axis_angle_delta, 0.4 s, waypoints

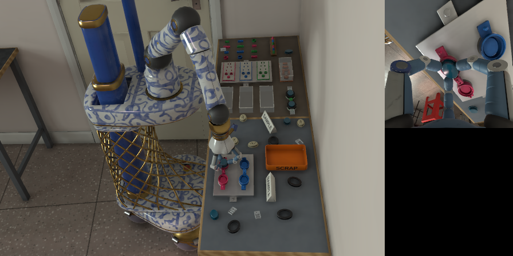R 320 -335 786, 0 2 -100, 51 -86 -1, 30, tips 0 -23 132, 21 10 132, -20 11 132. Base. Camera 453 -1505 2035, -14 73 -67, 99 10 -11

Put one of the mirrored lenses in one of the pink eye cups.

position: 0.0 0.0 -0.1; rotation: 0.65 0.74 -0.15 0.1; gripper: 3.3; thumb: 0.0 -0.1 0.0; index: 0.1 0.1 0.0; middle: -0.1 0.0 0.0
